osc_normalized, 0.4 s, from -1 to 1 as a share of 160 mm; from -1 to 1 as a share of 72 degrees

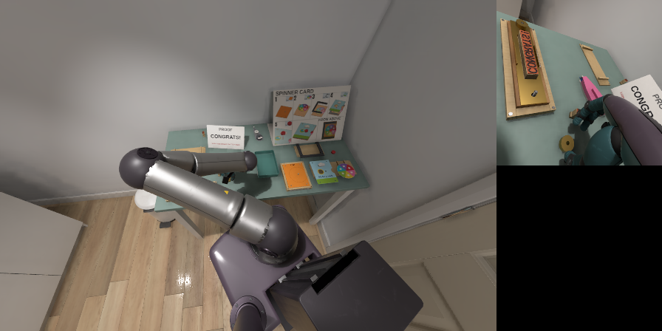R 432 -34 42, 0 0 -100, 94 34 0, 39, tips 15 20 124, 24 74 125, 6 74 125, -10 40 66, -22 39 60. Base. Head -32 56. Camera 2 117 790, 47 -30 -83, -53 -85 0

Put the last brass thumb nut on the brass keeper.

[-0.013, -0.008, -0.130, -0.001, 0.001, 0.007, 0.20, 0.000, 0.000, 0.000, 0.000, 0.000, 0.000, 0.000, 0.000, 0.000, 0.000, 0.000, 0.000, 0.000, 0.000, 0.000, 0.000, 0.000, 0.000, 0.000, 0.000]
